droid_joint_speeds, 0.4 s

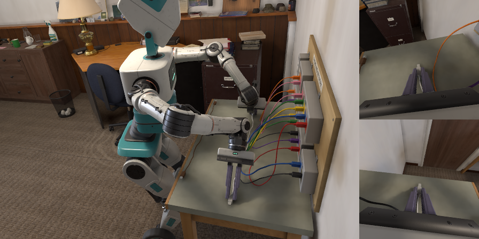R joints 107 58 -131 107 -108 100 -25, 378 -483 17, -17 -65 -74, -97 26 0, 14. L joints 97 -11 -125 61 -90 96 -37, 536 102 18, 17 64 -74, 96 -26 0, 14. Torso joints 288. Base. Camera 336 -1166 769, -14 84 -52, 99 9 -11

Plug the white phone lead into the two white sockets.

[0.14, 0.10, 0.03, 0.17, 0.04, 0.15, 0.00, 1.00, 0.13, 0.08, 0.06, 0.22, 0.05, 0.06, 0.08, 1.00, 0.000, 0.000, 0.000, 0.000]
